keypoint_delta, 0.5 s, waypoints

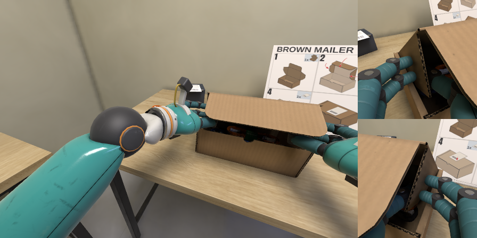R 265 167 241, -1 23 97, 100 -8 2, 3, tips 0 -7 145, 12 18 148, -12 9 147. L 76 162 315, 67 23 70, 70 9 -70, 3, tips 0 8 145, 12 -14 148, -12 -8 147. Base. Head 20 30. Camera 270, 0 50 87, 100 0 0

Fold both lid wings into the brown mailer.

R548480454441520484487520500t500485500i500508499m500512500 L431479495532522446504522494t500518500i500485499m500482500 B500500500 E496499
